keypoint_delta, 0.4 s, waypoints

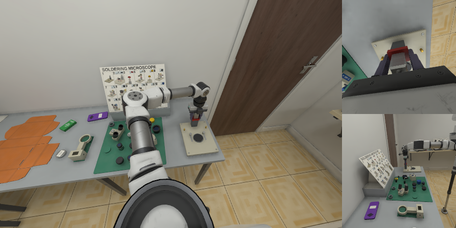R 166 568 522, 0 100 1, 99 0 13, 49. Base. Camera 671, 0 72 70, 100 0 0

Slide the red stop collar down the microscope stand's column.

R500502500487499499513499502 B500500500
